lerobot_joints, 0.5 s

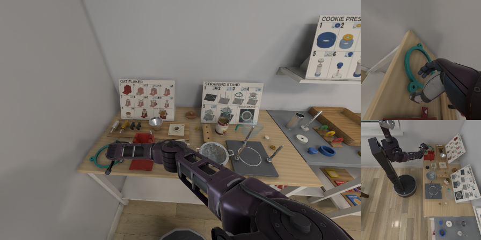R joints 61 -5 -85 53 34 -49 25, 582 145 837, 17 -17 -97, 73 68 0, 47, tips 13 10 104, 20 69 105, 5 69 105, -8 34 55, -18 33 50. Torso joints 710. Base. Head -23 42. Camera 129 -34 1438, 68 -29 -67, -39 -92 0
{"j1.pos": 61.2, "j2.pos": -5.3, "j3.pos": -84.8, "j4.pos": 52.8, "j5.pos": 33.8, "j6.pos": -48.5, "j7.pos": 25.1, "grip.pos": 58, "thumb_x.pos": 12.6, "thumb_y.pos": 9.5, "thumb_z.pos": 104.5, "index_x.pos": 20.1, "index_y.pos": 69.2, "index_z.pos": 105.3, "middle_x.pos": 4.8, "middle_y.pos": 69.1, "middle_z.pos": 104.9, "ring_x.pos": -8.1, "ring_y.pos": 34.2, "ring_z.pos": 55.0, "little_x.pos": -17.8, "little_y.pos": 32.6, "little_z.pos": 49.9, "t1.pos": 710.1, "forward.pos": 0.0, "left.pos": 0.0, "turn_left.pos": 0.0, "pan.pos": -23.1, "tilt.pos": 42.0}

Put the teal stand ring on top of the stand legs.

{"j1.pos": 59.5, "j2.pos": -6.8, "j3.pos": -85.8, "j4.pos": 47.3, "j5.pos": 33.5, "j6.pos": -44.4, "j7.pos": 24.6, "grip.pos": 59, "thumb_x.pos": 12.3, "thumb_y.pos": 9.0, "thumb_z.pos": 104.4, "index_x.pos": 20.0, "index_y.pos": 69.6, "index_z.pos": 105.3, "middle_x.pos": 4.8, "middle_y.pos": 69.1, "middle_z.pos": 104.8, "ring_x.pos": -8.1, "ring_y.pos": 34.3, "ring_z.pos": 55.2, "little_x.pos": -17.6, "little_y.pos": 32.6, "little_z.pos": 50.0, "t1.pos": 710.6, "forward.pos": 0.0, "left.pos": 0.0, "turn_left.pos": 0.0, "pan.pos": -23.1, "tilt.pos": 42.0}
